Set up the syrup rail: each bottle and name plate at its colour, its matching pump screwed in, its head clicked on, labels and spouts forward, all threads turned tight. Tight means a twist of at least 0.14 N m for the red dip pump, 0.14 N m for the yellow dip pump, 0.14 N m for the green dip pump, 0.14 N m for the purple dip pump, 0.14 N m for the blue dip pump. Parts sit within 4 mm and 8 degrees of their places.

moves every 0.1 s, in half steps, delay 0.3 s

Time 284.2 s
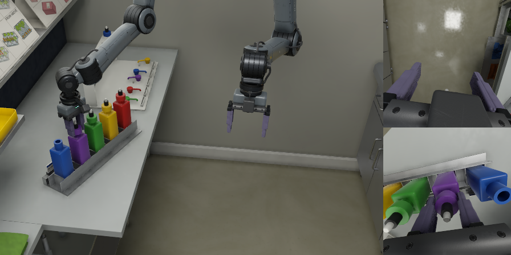C536 R398745579500600500438500422039e455661639 L544703524496598483402500521094e585668612

R500500498500608500500
R502500498500608500500e503476466
R502500498500608500500
R502502500502606500500
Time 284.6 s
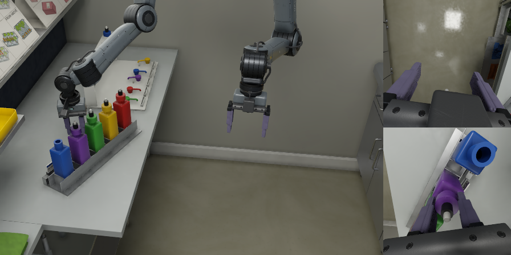C536 R398745579500600500400500493039e457656629 L544703524496598483402500521094e585668612

R504500501502586498500
R502500498500560498500
R502500498500532500500
hold
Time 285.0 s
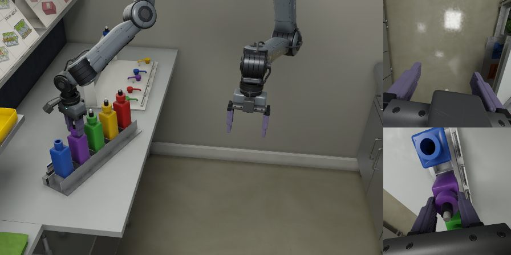C536 R398745579500600500426500567040e457650622 L544703524496598483402500521094e585668612

hold
R502500498500504500513
hold
hold
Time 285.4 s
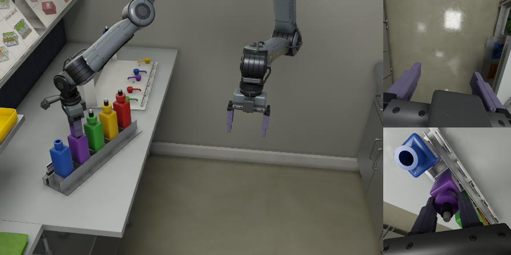C536 R398745579500600500446500584039e456648620 L544703524496599483402500521094e585668612

hold
hold
hold
Re501506506
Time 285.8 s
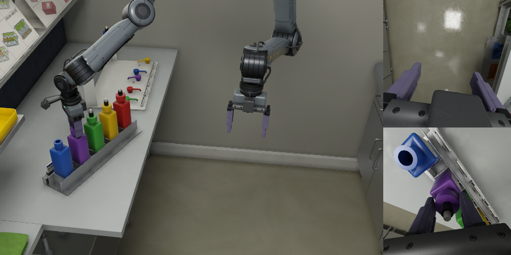C536 R398745579500600500447500585051e457648619 L544703524496599483402500521094e585668612

R498500502e501514515
R498500502e502520523
Re503522527
Re503522529
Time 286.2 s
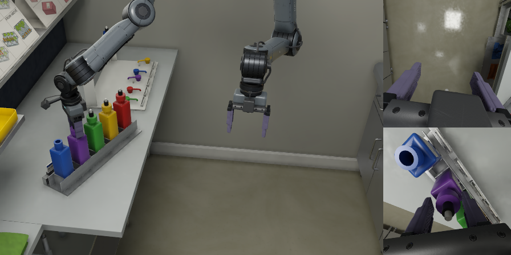C536 R398745578500600500448500585052e457649620 L544703524496599483402500521094e585668612

Re502522531
Re500522531
R500498500498498500500e500520531
R498478500500488500500e502520531
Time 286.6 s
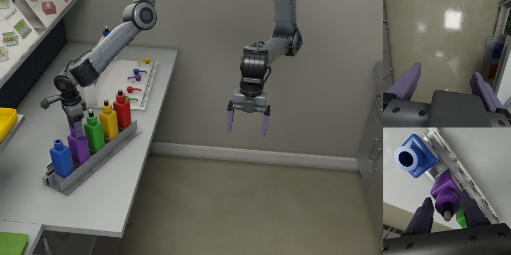C536 R398745578500600500448500585052e457653625 L544703524496599483402500521094e585669612

R500452500500474500500e500518531
R499444506498468500500
R502450513500470500500
R502470511500480500500
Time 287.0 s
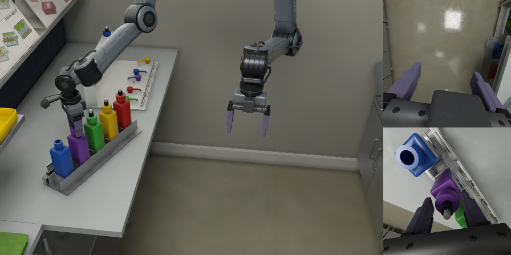C536 R398743579500600500445500583052e457658632 L544703524496599483402500521094e585669612

Re499498494
R499500504500498498506
R500492533500482500500
R500482575500460500500
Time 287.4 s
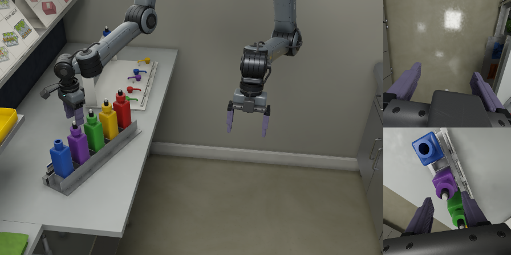C536 R398733580499600500429500570052e456661639 L544703524496599483402500521094e585668612

R505484603500446500500
R504488607500442500500
R505494609502442498500
R503496611502440498500
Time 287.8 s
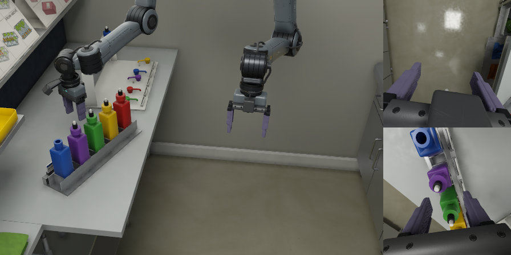C536 R398731588500600500419500559058e457665646 L544703524496599483402500521094e585669612

R501496612500440500500
R499498610500442500500
R499498610500442500500
R497498609500442500500
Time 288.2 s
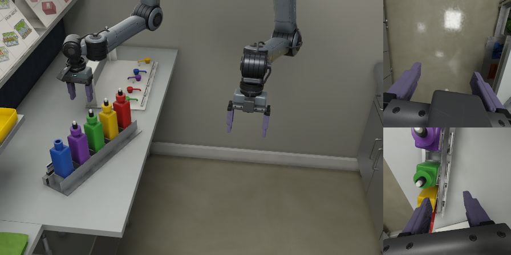C536 R399729612500600500401500517058e461670669 L544703524496599483402500521094e585669612

R499500610500442500500
R498500607500442500500
R498500607500442500500
R495500609502442500500
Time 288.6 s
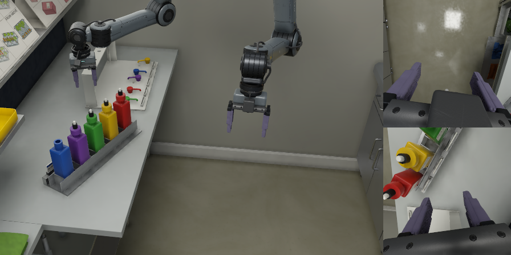C536 R399728636500600500404500473058e473671682 L544703524496599483402500521094e585669612

R495498609502442500500
R495498609500440500500
R496500607500440500500
R496500607502442500500
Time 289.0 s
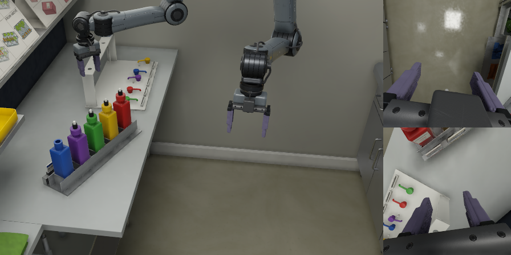C536 R398728660500600500425500434058e485669681 L544703524496599483402500521094e585669612

R495500609502442500500
R497500609502442500500
R498500607500442500500
R497500609500440500500
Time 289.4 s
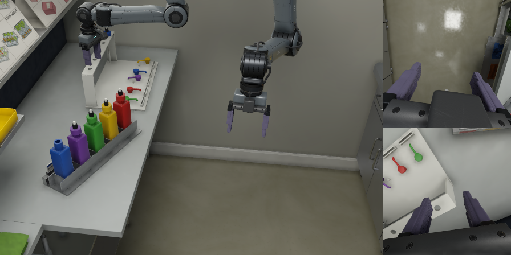C536 R397728684500600500462500408058e487669674 L544703524496598483402500521094e585669612

R497500609502440500500
R497500609502442500500
R497500609502442500500
R497498609502442500500
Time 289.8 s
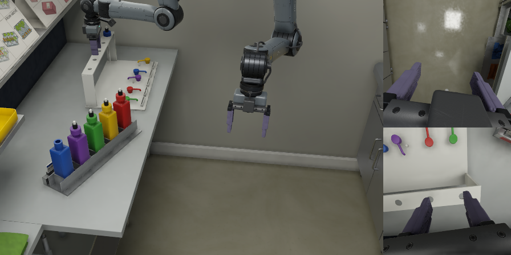C536 R397728708500600499506499400058e478670670 L544703524496598483402500521094e585669612

R497496609500442500500
R497496609500442500500
R497498609502442500500
R498498607502442500500
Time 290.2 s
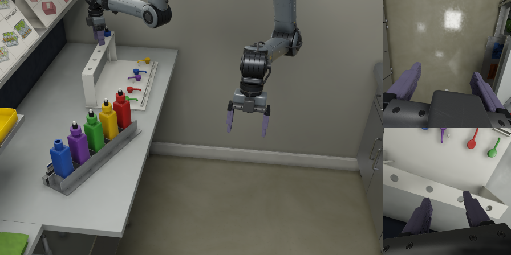C536 R396728732500600500549500413058e466671677 L544703524496599483402500521094e585669612

R498498607500442500500
R497500609500442500500
R498506604502446500500
R499512591502450502500
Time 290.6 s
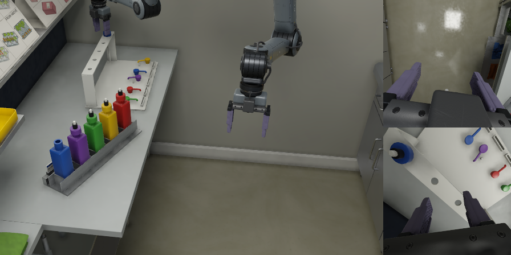C536 R396728756500600500582500443058e456668693 L544703524496599483402500521094e585669612

R498516563500462500500
R499518535500476500500
R499514514
R501506504502498500500
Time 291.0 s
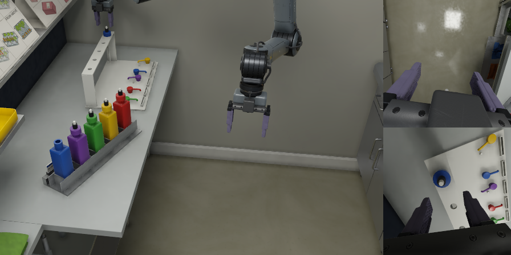C536 R395729779500600500598500481058e451658715 L544703524496599483402500521094e585669612

hold
R500500500500500500500
hold
R500500500
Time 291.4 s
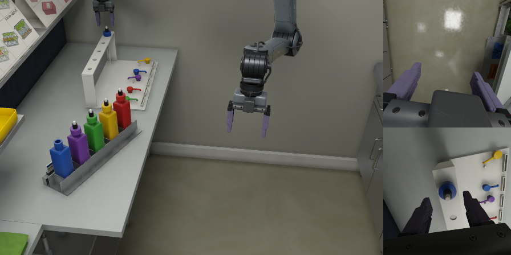C536 R395732784500600500600500492058e450654721 L544703524496599483402500521094e585669612

R500502500
R500518500
R502538500
R502548500502500502500
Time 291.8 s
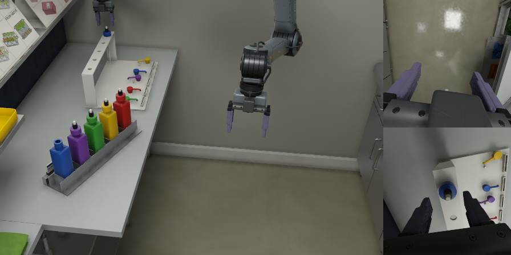C536 R395732784500600500600500493058e450654721 L544703524496599483402500521094e585669612

R502548500
R502538500
R500522500
R500510500
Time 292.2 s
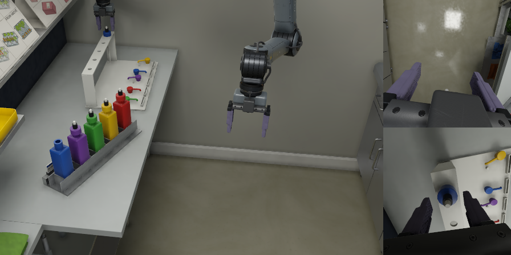C536 R395739784500600500600500492058e450653723 L544703524496599483402500521094e585669612

hold
R500502500
R500500500500502500460
R500500500500502500460
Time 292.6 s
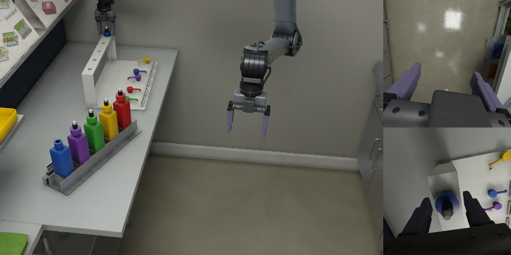C536 R395745784499600500600501493058e449651725 L544703524496599483402500521094e585669612

R500500500500500498460
hold
hold
R500500500500500500460
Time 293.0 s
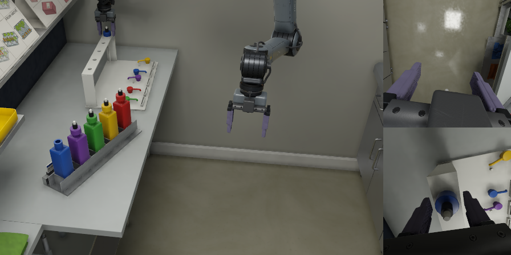C536 R395745784499600501600501492058e449651725 L544703524496599483402500521094e585669612

R500500500500500502490
R500500500500500502490
R500500500500500500490
hold
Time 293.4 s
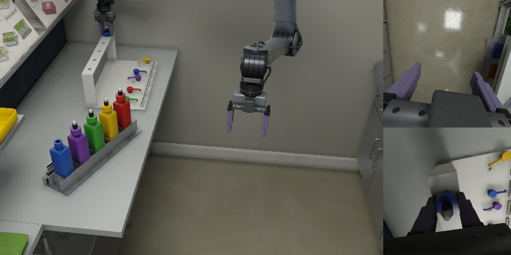C536 R395745784500600501600500492040e448651725 L544703524496599483402500521094e585669612

hold
hold
hold
hold
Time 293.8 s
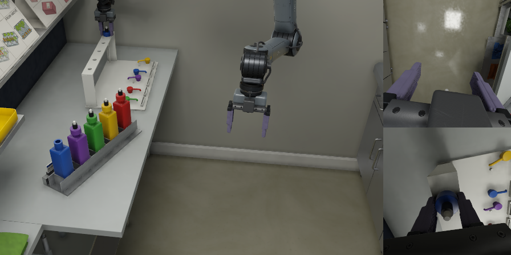C536 R395745784500600501600500492040e449651725 L544703524496599483402500521094e585669612

R500472498
R498438498
R500414500
R500400502498500500500
R500394502e475512469
R500394500
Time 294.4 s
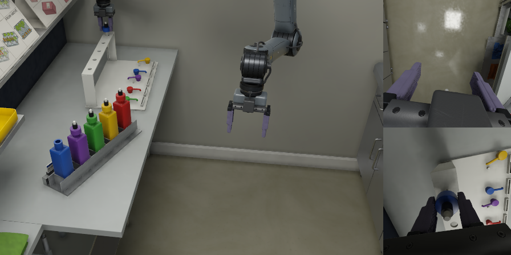C536 R395736783499600501600501492040e451653723 L544703524496598483402500521094e585669612

R500402498
R502412502
R502436502
R500462500
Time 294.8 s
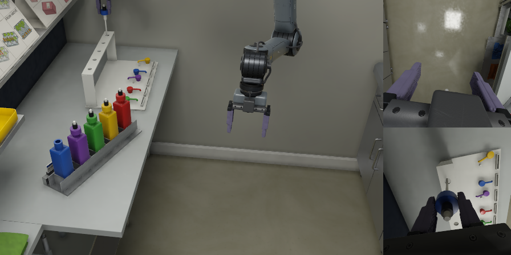C536 R395713783499600501600501492040e447656716 L544703524496598483402500521094e585669612

R500482500
hold
hold
hold
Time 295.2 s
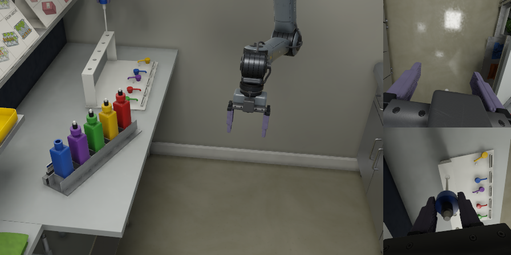C536 R395701784499600500600501492040e439655712 L544703524496599483402500521094e585669612

B501503501
B505513506
B510526512
B515539517
B519548521
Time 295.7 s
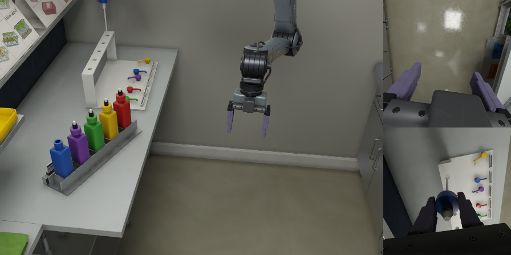C536 R395700784499600500600501492040e439655712 L545703524496599483402500521094e585669612

B521553523
B521554524
B520551523
R500500500 B518545520
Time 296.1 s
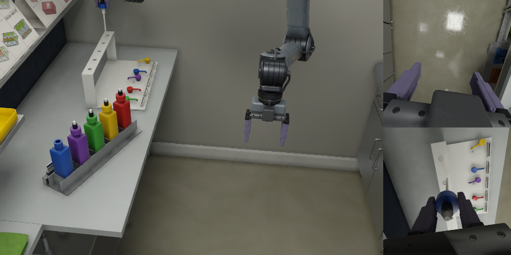C536 R398701763500600500600500497040e444655694 L560703511497598483401500516094e596669601

B514535516
B509523511
B504510505
hold
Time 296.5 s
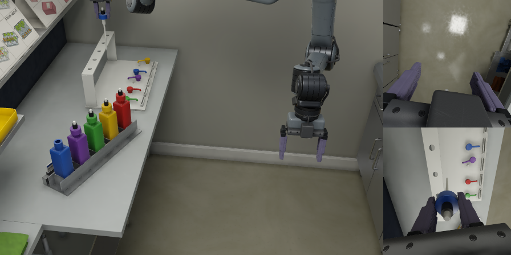C536 R403701733500600500600500504040e454655667 L582703493498598483400500509094e611669585

hold
hold
hold
R500500500
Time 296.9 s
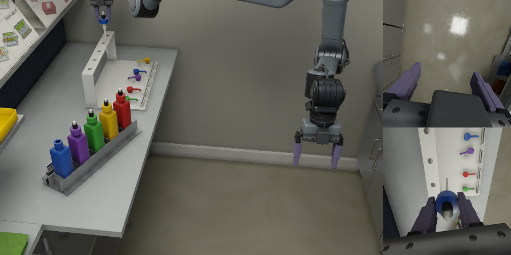C536 R405701725499600500600501506040e457655660 L588703488499599483400500507094e616669581

hold
hold
R498500470500492500500
R497498435499486502500
R496500408501480503500e500530413
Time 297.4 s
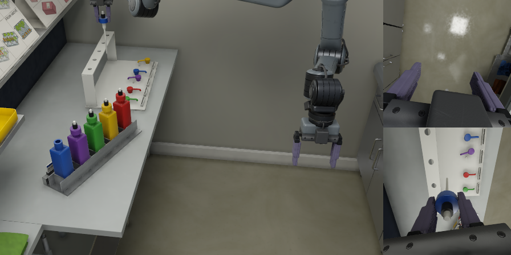C536 R404701725499600500600501506040e457655660 L588703489499599483400500507094e616669581

R495500397501476503500e512532405
R493498390499476502500e512524405
R491498391499476502500
R493498392501474503500e520514416
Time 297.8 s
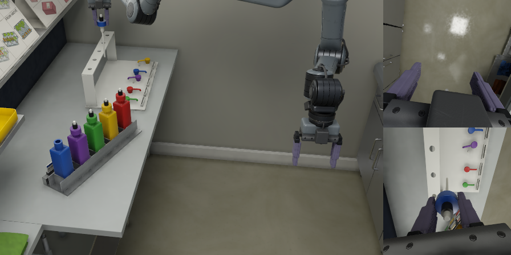C536 R404700713498600501599502515040e456659648 L588703488499598483400500507094e616669581

R493498392501474503500e528512419
R493498390499476504500e527506422
R493498392499476504500e527502429
R493498392501476503500e529500434
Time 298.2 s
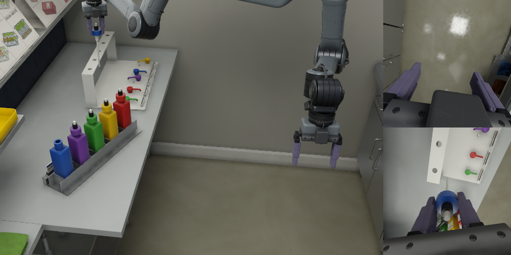C536 R402700689496600501594504534040e460664628 L588703488499598483400500507094e616668581

R495500392501476503500
R493498392501474503500
R493498390501474503500
R493498392501476503500
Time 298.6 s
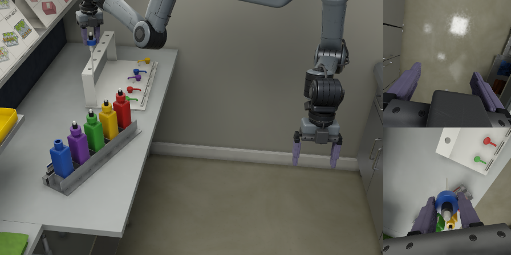C536 R401699664493600501586506551040e467665612 L588703488499598483400500507094e616668581

R493498392501476503500
R493498392501474503500
R493498392503474503500
R493498392503474503500
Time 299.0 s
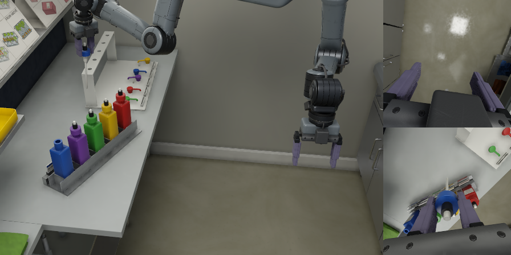C536 R399699640491600501574506567040e475665603 L588703488499598483400500507094e616669581

R493500390501474503500e520504503
R493498390501474503500e512504508
R493498392501476503500e505506516
R493498392503476503500
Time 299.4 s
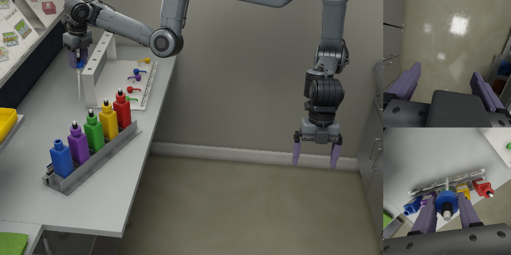C536 R398698616488599502559505580040e482665600 L588703488499599483400500507094e616669581

R493498392503476503500
R491498391501476503500
R491498391503474503500
R493498396503472503500
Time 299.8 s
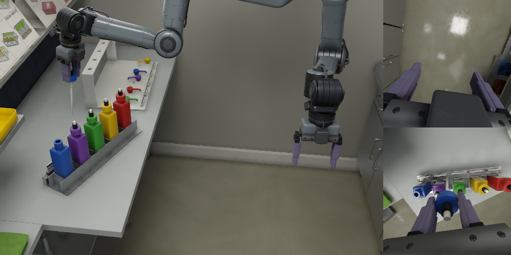C536 R396698592486599502543504590040e482666603 L588703489499599483400500507094e616669581

R494502405503470503500
R495504435503472503500
R495506465503478503500
R498504487501488503500
